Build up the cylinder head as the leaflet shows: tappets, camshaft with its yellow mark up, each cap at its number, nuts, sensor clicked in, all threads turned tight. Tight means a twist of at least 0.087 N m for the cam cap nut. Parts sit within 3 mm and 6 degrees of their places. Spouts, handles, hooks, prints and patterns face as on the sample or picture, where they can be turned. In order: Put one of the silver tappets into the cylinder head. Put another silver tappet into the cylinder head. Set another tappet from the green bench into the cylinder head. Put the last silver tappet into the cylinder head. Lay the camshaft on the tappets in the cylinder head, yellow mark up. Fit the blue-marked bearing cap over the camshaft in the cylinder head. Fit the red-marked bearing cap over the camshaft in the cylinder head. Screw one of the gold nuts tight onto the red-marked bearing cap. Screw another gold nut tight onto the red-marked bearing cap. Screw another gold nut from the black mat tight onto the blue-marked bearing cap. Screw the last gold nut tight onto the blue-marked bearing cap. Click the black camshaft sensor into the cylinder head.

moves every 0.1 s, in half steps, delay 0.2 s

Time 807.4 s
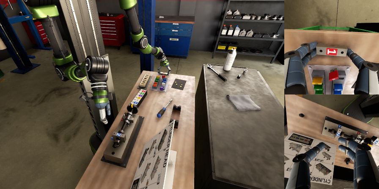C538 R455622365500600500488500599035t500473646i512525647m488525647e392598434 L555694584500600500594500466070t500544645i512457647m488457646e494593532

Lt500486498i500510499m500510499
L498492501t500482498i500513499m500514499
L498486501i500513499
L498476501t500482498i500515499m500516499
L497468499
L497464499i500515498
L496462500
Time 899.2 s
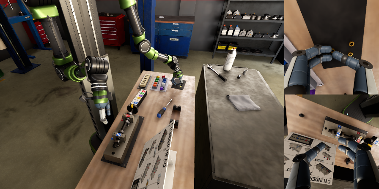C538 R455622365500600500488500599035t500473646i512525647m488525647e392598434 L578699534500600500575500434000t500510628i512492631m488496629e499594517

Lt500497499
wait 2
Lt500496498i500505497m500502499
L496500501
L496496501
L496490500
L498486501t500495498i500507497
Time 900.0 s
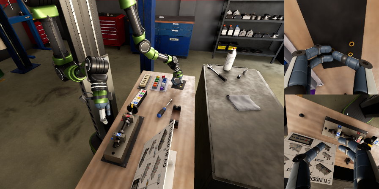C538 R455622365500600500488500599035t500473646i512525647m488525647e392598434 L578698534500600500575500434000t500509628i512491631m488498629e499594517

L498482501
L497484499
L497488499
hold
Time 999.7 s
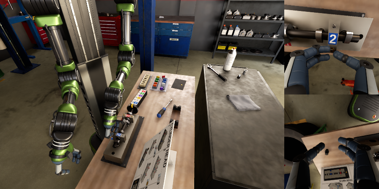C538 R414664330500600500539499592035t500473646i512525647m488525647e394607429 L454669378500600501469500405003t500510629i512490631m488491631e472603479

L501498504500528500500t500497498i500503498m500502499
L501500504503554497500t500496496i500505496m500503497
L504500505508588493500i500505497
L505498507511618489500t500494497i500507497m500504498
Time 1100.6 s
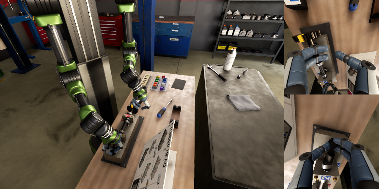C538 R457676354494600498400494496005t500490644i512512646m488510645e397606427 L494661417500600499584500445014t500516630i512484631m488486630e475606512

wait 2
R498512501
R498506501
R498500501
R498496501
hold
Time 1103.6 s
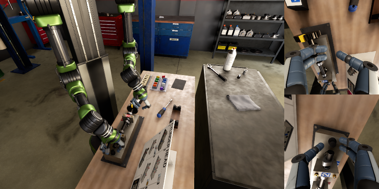C538 R456672354495600498400495496050t500466645i512533647m488533647e396607428 L494658419500600500584500446034t500526630i512475631m488476631e475606517

R418382514502518495500 L498414595500492500500
R408388516502522495500 L499426582
R408398516502522495500 L498444563502496499500
R423416512500518496500 L500466539
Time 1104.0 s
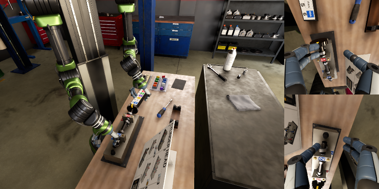C538 R447654356497600499400498503059t500462645i512537646m488538647e392607435 L493645433500600499586500449060t500539638i512462639m488463639e475604529

R442436510501512497500 L499482520502498499500
R464462507502508499500
R481480505
R493492503500502500500
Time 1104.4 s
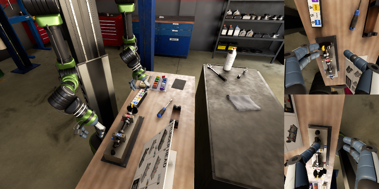C538 R435641357500600500401500513059t500461645i512538646m488538647e391606439 L493640439500600500587500450060t500539638i512462639m488462639e474603532

hold
hold
hold
hold
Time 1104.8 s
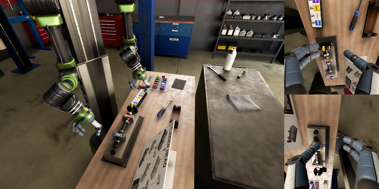C538 R434640357500600500401500514059t500461645i512538646m488538647e391606440 L493640439500600500587500450060t500539638i512462639m488462639e475603532

hold
L498500501
hold
hold
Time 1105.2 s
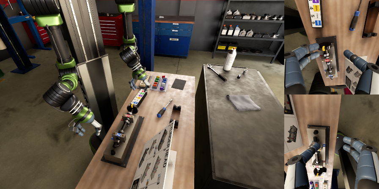C538 R434640357500600500401500514059t500461645i512538646m488538647e391606440 L493640439500600500587500450060t500539638i512462639m488462639e475603532

hold
hold
hold
hold
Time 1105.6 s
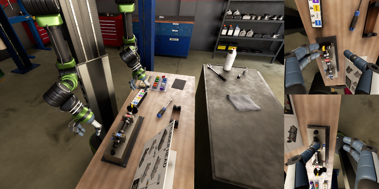C538 R434640357500600500401500514059t500461645i512538646m488538647e391606440 L493640439500600500587500450060t500539638i512462639m488462639e475603532

done
